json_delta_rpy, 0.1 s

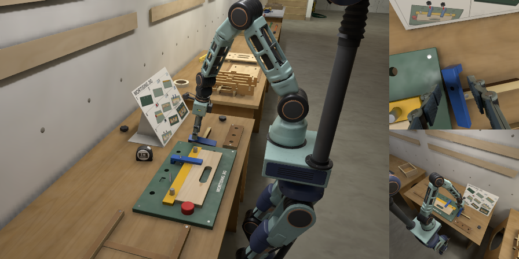R 433 -162 912, 16 -11 -98, 7 -99 12, 53. Base. Camera 92 1099 1615, 24 -85 -47, -96 -28 2

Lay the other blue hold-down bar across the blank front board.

{"arm": {"position": {"x": 1.3, "y": 0.1, "z": -3.9}, "rotation": {"roll": -0.5, "pitch": -0.4, "yaw": 0.0}, "grip": 0.33}}
